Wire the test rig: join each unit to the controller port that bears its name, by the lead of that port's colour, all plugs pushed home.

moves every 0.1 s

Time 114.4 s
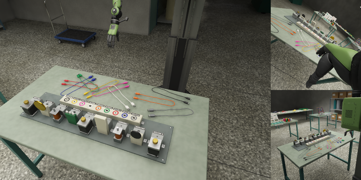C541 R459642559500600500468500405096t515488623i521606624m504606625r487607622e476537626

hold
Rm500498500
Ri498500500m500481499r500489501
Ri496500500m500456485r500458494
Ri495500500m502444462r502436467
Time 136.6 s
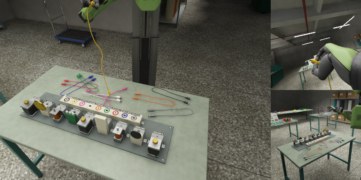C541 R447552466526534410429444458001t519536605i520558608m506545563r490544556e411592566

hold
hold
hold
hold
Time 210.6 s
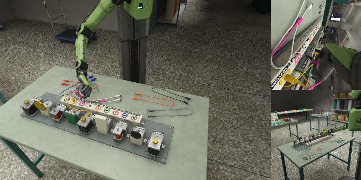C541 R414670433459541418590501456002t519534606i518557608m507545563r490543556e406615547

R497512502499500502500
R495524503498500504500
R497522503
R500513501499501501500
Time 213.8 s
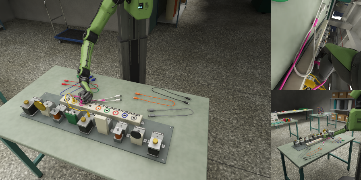C541 R413683434456536418588501453001t516535606i518557608m507545563r490543556e416624545

R497506502
R498502501
hold
R498502501
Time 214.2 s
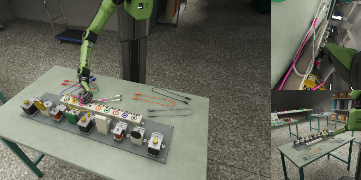C541 R413683434456538418588501453001t517535606i518557608m507545563r490543556e415624545

hold
Rt503522486i505478484
R499502501500500500500t503517490i504482489
R499501500t501506497i501493497
R498500499t500499500i500501500
R498500498t500498500i500502500
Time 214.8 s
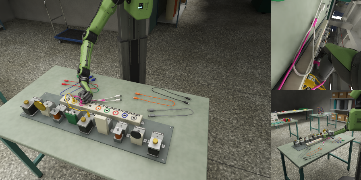C541 R413683434456537418588501453002t517534606i518558609m507545563r490543556e416624545

R498500499t500496501i500503500
R499499501t500495500i500503500
R501497504501499500500t500492502i499507499m500499505r500498504
R504495508501497500500t501497500i499507499m500498507r500499505
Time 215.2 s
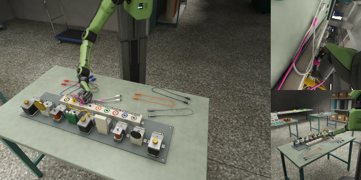C541 R412683435457538418589501454010t517529606i518562609m507545563r490543556e414623546

R506494512500495500500i499504499m500498507r500499506
R507492514500494500500m500499507r500499506
R508492514501494499500t500501500i500499500r500499505
R505494509501496499500t500501500
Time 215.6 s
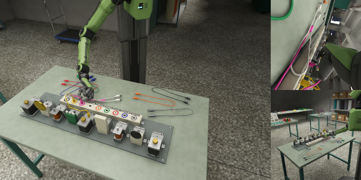C541 R415680439463539416592502460012t518528607i517567608m507543572r490541563e409620551

R502498503500498500500i500499500
Rm499500501
hold
hold
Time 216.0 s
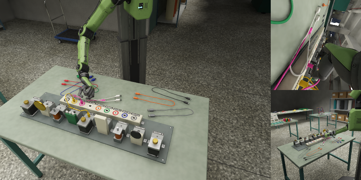C541 R416679441465539415593501463011t518529607i517566608m506543574r490541565e408619551

Rr500499501
R497493508503498500500
R491482520508493500500
R488480525511491500500
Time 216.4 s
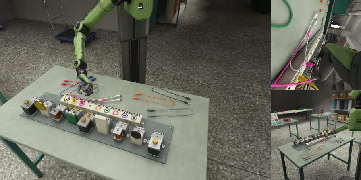C541 R414675446470546416595504469011t518529607i517566608m506543574r490540566e402612553

R489486521510491500500
R490492516508492500500
R492494514507493499500
R493495513506492498500
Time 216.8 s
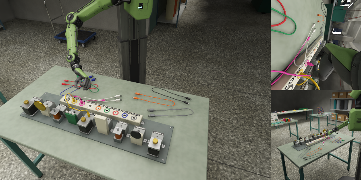C541 R410672453481556419598506481011t518529607i517566608m506543574r490540566e392596551

R491496513503491496500
R490495514501490494500
R489494515500489494500
R492494512500491495500
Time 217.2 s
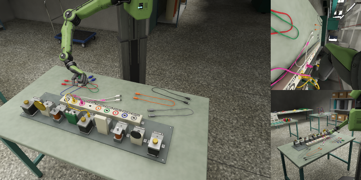C541 R407670458496558419600499494011t518529607i517566608m506543574r490540566e390591550

R496497506
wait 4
R501500500
hold
hold
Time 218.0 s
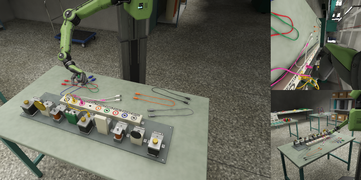C541 R406669460500558419600497498011t518529607i517566608m506543574r490540566e390591550

hold
Rt500499501i500501502
Rt500493509i498509511
Rt501479517i497524517
Rt500467516i498532514
Rt498467508i500527506
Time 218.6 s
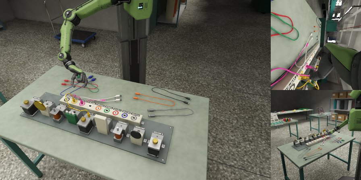C541 R406669460500558419600497498041t518510623i514589625m506543574r490540566e390591550

Rt497479501i501517499
Rt498490498
hold
hold
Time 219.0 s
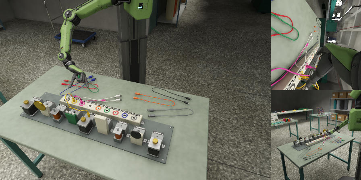C541 R406669460500558419600497498071t515488623i515606624m506543574r490540566e390591550

hold
B499500503
B495500511
B489500523
R501499500 B482499536
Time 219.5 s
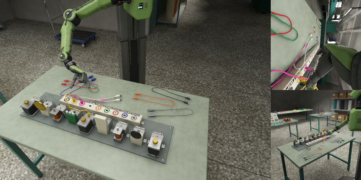C541 R410669459502558419600497501072t515488623i515606624m506543574r490540566e391591548

B477499547
B473499556
R501500500 B469498563
R501500500 B466498570
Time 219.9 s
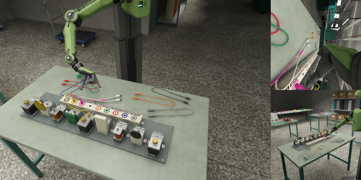C541 R429669456516558420598497517072t515488623i515606624m506543574r490540566e395591541

B464498574
B463497576
B463497577
B464497574
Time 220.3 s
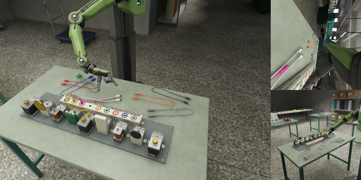C541 R457669458534558426592497540072t515488623i515606624m506543574r490540566e404591532

B466498569
B468498565
B472498558
B476499549
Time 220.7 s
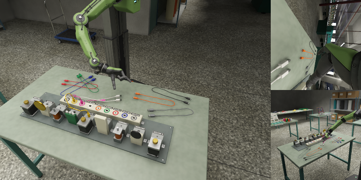C541 R479669464548558434582497557072t515488623i515606624m506543574r490540566e412591527

B481499537
B487499527
R499500499 B493499516
R499501499
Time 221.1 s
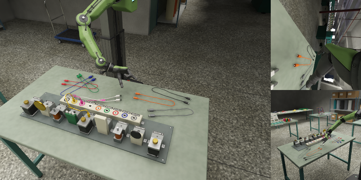C541 R487669468553558438577497564072t515488623i515606624m506543574r490540566e416591525

hold
hold
hold
hold
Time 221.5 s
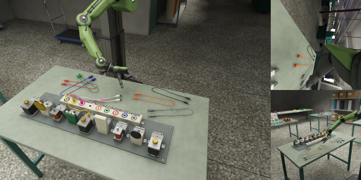C541 R487669468553558438577497564072t515488623i515606624m506543574r490540566e416591525

R498500498506504500500t500507502i500488502 B500500500
R495500496513508499500t500511502i500483502
R492499494519512499500t500511501i500484501
R491499492523514499500t500511500i500489500
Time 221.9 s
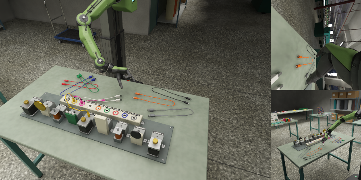C541 R485669467548568444583486554054t516498625i515590626m506543574r490540566e416590524

R490498492524516498500t500509499i500489500
R490498492524517498500t500510500i500488500
R489498492524518498500t500511500i500489500
R489498491523518498500t500512500i500489500
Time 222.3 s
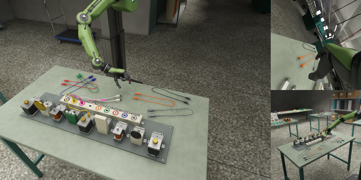C541 R480669464538584461592469523036t516509625i515577626m506543574r490540566e417588523

R490497491523518497500t500510500i500495500
R490497491523519497500t500509500i500495500
R489498491522519497500t500499500
R489497491522519496500t500508498i501486497m500501499r500501498
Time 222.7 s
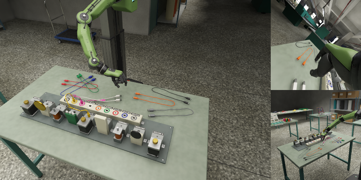C541 R475668461533592482592464486022t516520625i516570626m506543574r490540566e418587522

R489497492522520495500t499502500i499499500m500501500r500501500
R489497492521520495500t499505500i499501500
R488497492521520495500t500502500i500501500r500500501
R488497492521520495500t500502500i500502500
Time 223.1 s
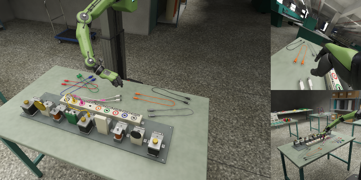C541 R470667458538592502580468448017t515523624i515567625m506544574r490541566e418587522

R488497492521520494500
R488497492520520494500
R488497492520521493500
R488497492520521493500
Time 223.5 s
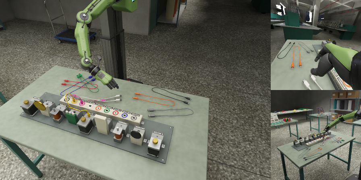C541 R465665455549586516557483419017t515524624i516568625m506544574r490541566e418587522

R488498493520521492500
R488498493519520492500
R490498494516517493500
R492498495512513495500
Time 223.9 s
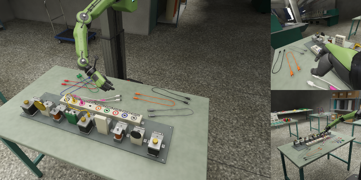C541 R461664452564574522530502405017t515524624i515568625m506544574r490541566e417587522

R496499498507507497500
hold
R500500500
hold
R500500500500500500500
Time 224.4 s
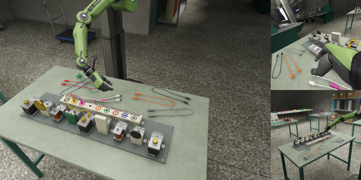C541 R460664451567571522524508403017t515524624i515568625m506544574r490541566e417587523

R500504500e500505500
R500512500e500513500
R500520500e500520500
R500526499e500524501
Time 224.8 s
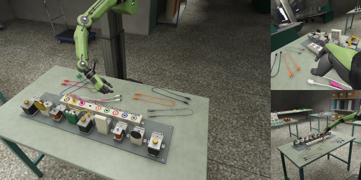C541 R460669452567571522524508403017t515524624i516568625m506544574r490541566e417592523

R501528499e499526502
R501526499e500525501
R500523499e500523501
R500520499e500520499
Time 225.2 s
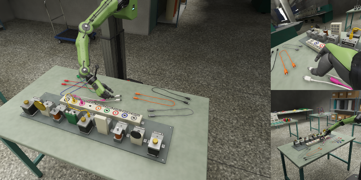C541 R460681452568571521523507403017t515524624i516568625m506544574r490541566e417603523

R500514499e501515498
R500505499
hold
hold
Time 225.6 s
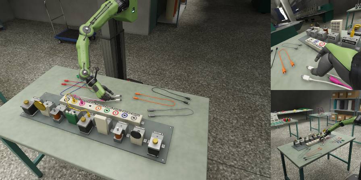C541 R460683451567571522524508403017t515524624i516568625m506544574r490541566e417607522

hold
hold
R498502498499503494500
R497503497499506488500t501510498i501490498m500499499r500500499
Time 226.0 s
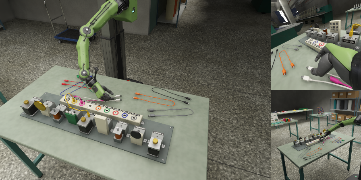C541 R460684451572566519521506402017t515524624i516568625m506544574r490541566e417609523

R499506499499507486500t500503500i500498500m500499500r500499500
R501508501499506486500t501513497i501488497m500500499r500500499
R505511504499506486500t499497501i499503501m500500501r500500501
R509512506499505488500i499503501
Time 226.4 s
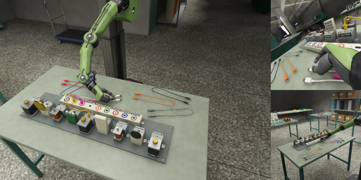C541 R461687451586550512513501401006t515532623i516562624m506543574r490540566e422622527

R512513505499503496500
R514513502499501505500
R510511501499501510500
R505509501499500512500
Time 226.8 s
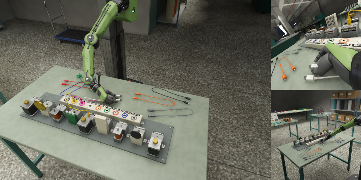C541 R466692452582556509511500401012t515527624i515566625m506543574r490540567e422624529

R502507501499500510500
R501504501499500507500
R501502500
hold
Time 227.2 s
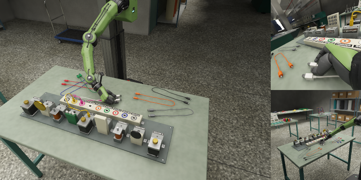C541 R466694452577563509511500401012t516527624i515566625m506543574r490540567e420621529

hold
Rt499506500i500495500
hold
Ri500495500
Rt499505500i500494500
